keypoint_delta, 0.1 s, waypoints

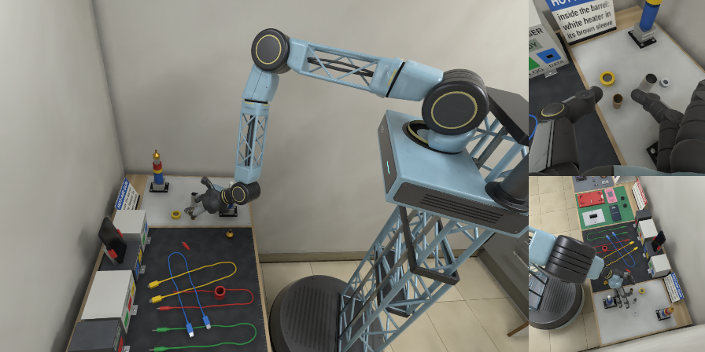R -148 883 836, -69 66 29, 39 0 92, 45, tips 0 -35 176, 30 123 159, 0 34 178, -30 125 157. Camera 1752, 10 63 77, 99 -16 0

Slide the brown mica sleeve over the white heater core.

R500511501504499508498499494t500504500i500503498m500496500r500500500
